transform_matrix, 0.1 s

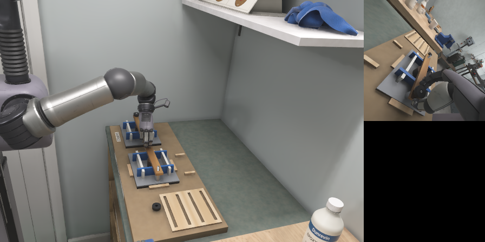R 458 7 94, 1 1 -100, -22 -97 -1, 33, tips 12 17 104, 20 62 105, 5 62 105, -8 34 55. Base. Camera 236 -925 679, 31 84 -45, 95 -31 9
matrix: 0.974 -0.225 0.008 0.458 -0.225 -0.974 0.005 0.007 0.007 -0.007 -1.000 0.094; gripper: 0.033; thumb: 0.012 0.017 0.104; index: 0.020 0.062 0.105; middle: 0.005 0.062 0.105; ring: -0.008 0.034 0.055
base: 0.000 0.000 0.000

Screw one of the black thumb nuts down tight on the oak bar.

matrix: 0.899 0.438 0.002 0.458 0.438 -0.899 0.001 0.006 0.002 0.000 -1.000 0.094; thumb: 0.012 0.016 0.104; middle: 0.005 0.063 0.106; ring: -0.008 0.034 0.054
